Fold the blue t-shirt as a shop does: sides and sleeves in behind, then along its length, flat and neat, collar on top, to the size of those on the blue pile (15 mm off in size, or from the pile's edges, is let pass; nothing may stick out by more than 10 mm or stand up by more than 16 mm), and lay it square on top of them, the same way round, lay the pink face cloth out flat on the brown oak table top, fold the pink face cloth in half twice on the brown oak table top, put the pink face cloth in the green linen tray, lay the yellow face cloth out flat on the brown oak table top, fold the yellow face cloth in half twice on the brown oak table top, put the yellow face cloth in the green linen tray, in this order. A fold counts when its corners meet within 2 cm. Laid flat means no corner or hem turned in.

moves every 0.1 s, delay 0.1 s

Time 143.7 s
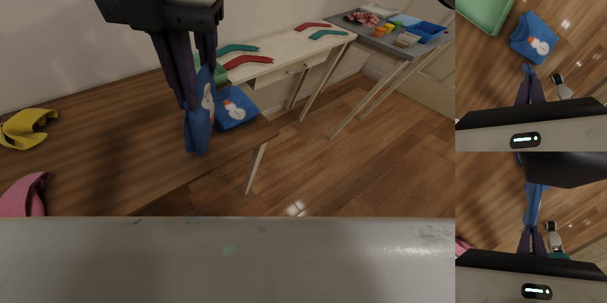C559 R483549307500600500597500476007e555499299 L490549339499600500597501476007e430503300 E500558

hold
hold
hold
hold
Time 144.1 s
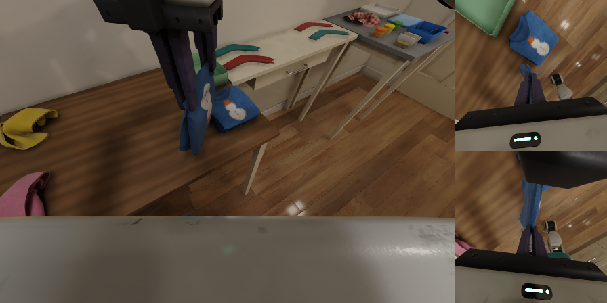C559 R483549307500600500597500476007e555499299 L490549339500600500597500476007e430503300 E500558

hold
hold
hold
hold
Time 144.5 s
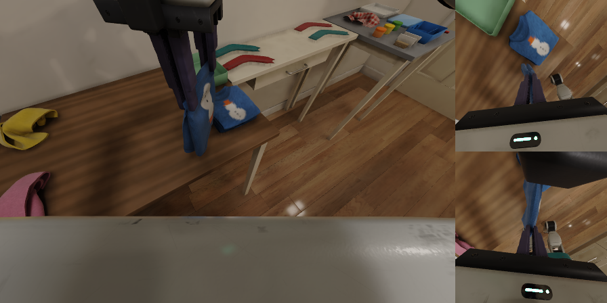C559 R483549307500600500597500476007e555499299 L490549339500600500597500476007e430503300 E500558

hold
hold
hold
hold
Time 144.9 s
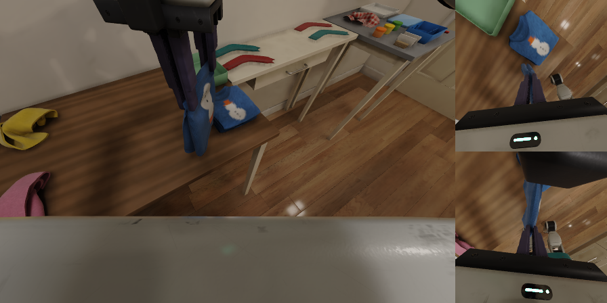C559 R483549307500600500597500476007e555499299 L490549339500600500597500476007e430503300 E500558

hold
hold
hold
hold
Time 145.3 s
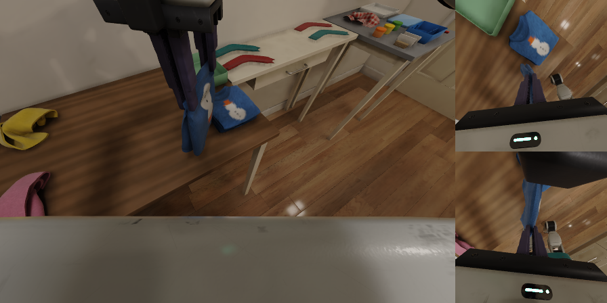C559 R483549307500600500597500476007e555499299 L490549339500600500597500476007e430503300 E500558

hold
hold
R501500501500499500500 L500500501500499500500
R504499505500493500500 L497499506500493500500
R508498509500486500500e507497499 L494498512500487500500
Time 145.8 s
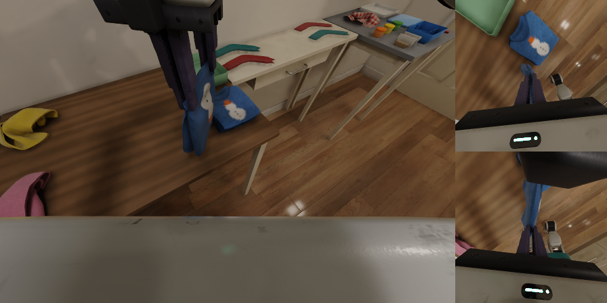C559 R483549307500600500598500478007e556499299 L490549339500600500598500478007e430503300 E500558

R509498512500484500500e508494498 L493497514501484500500
R509498512500485500500e507497499 L493498513501484499500
R510498512500485499500 L492498512500485499500
R510498513500485499500 L492499512500485499500
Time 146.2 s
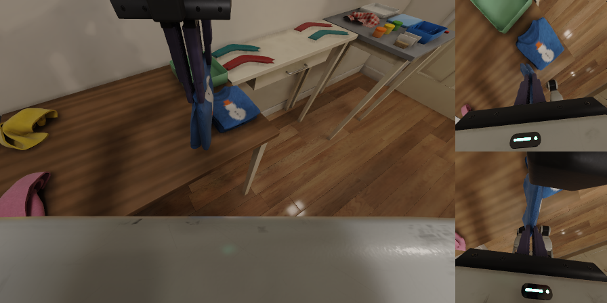C559 R487548312500600500600500499007e558498298 L487548344501600500600499499007e430503300 E500558

R509499514500485499500e504498499 L493499512501485499500
R510499514501485498500e504493497 L492499512501485499500
R510498514501485498500e503495498 L492498511500485499500
R509498515500485499500e502500500 L493498510500485499500
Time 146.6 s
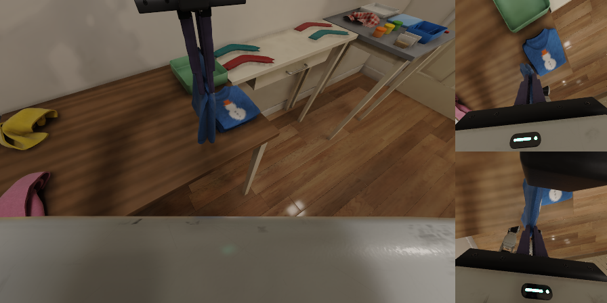C559 R492548318503600501597497525007e561497298 L483548350502600501597498525007e431503300 E500558

R509499516500485499500e500502501 L493499510501485499500
R509499516501485498500e500498499 L493499510502485498500
R509499517502485498500e500494497 L493499509502485498500
R508499517502485498500e500495498 L493499508501485498500
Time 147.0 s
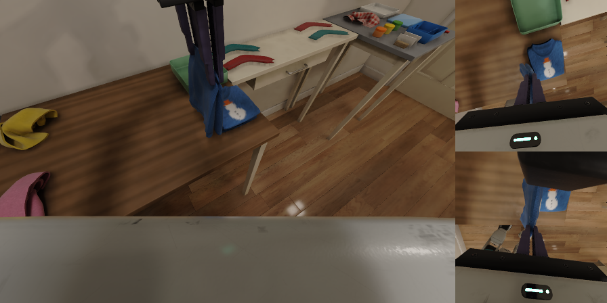C559 R495547324504600501590496544007e561497298 L481547354504600502590495544007e430503299 E500558

R509499517502485497500 L494499508501485498500
R508499518502485497500 L495499508502485498500
R508500518502485498500 L495499507502484498500
R507500518502485498500 L495499507502484498500
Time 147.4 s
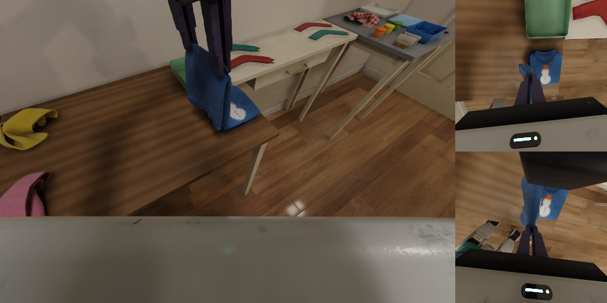C559 R499547332507600505577491563007e561497298 L478547358506600506577491563007e427503299 E500558

R507499519503485498500 L495500506502485498500
R506500519503485498500 L495500506503485498500
R506500520503485498500 L496500506503485498500e492497496
R506500520504484497500 L497500506503485498500e492496495
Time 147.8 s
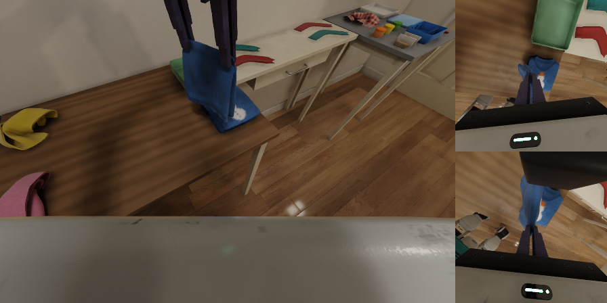C559 R502547341508599510560487579007e561498298 L476547360508599511559487579007e424503299 E500558

R506500520504485497500 L497500505504485498500
R505500520504485498500 L497499505504485498500
R504500521504485499500 L497500505504485498500
R504500521505485499500 L498501505504485498500
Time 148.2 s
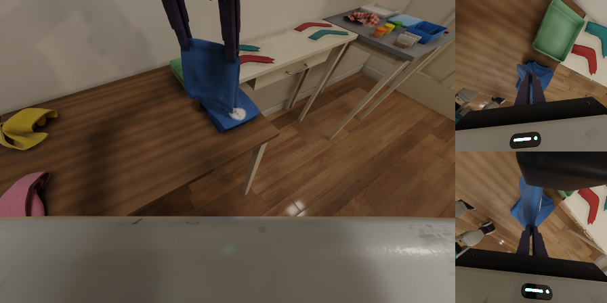C559 R505547350508598518539481590007e561499299 L475547363507598518539480590007e421502297 E500558

R504501521505485499500 L498501504504485499500
R503501521505485499500e505500500 L499501504504485499500
R502501522505485499500 L500501504505485499500
R502500521506485499500 L500501504505485499500
